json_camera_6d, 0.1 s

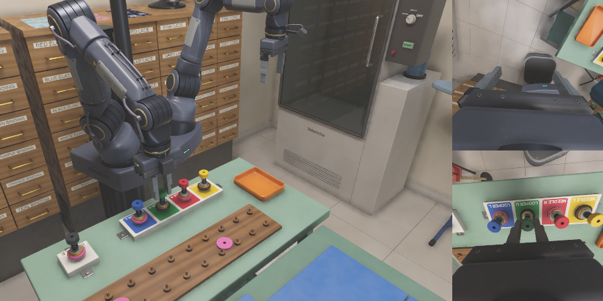R -167 107 897, -1 87 50, 73 -33 59, 27. L 156 -259 1170, -1 86 51, -54 42 -73, 110. Base. Camera 624, 1 -86 -50
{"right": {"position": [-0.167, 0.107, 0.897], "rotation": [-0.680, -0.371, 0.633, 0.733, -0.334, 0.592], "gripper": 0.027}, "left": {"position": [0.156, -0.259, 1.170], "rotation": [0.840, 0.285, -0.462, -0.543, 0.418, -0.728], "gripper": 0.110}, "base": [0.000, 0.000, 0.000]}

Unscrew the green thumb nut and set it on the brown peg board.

{"right": {"position": [-0.167, 0.107, 0.897], "rotation": [-0.938, -0.187, 0.291, 0.346, -0.465, 0.815], "gripper": 0.000}, "left": {"position": [0.156, -0.259, 1.170], "rotation": [0.840, 0.284, -0.463, -0.543, 0.419, -0.728], "gripper": 0.110}, "base": [0.000, 0.000, 0.000]}
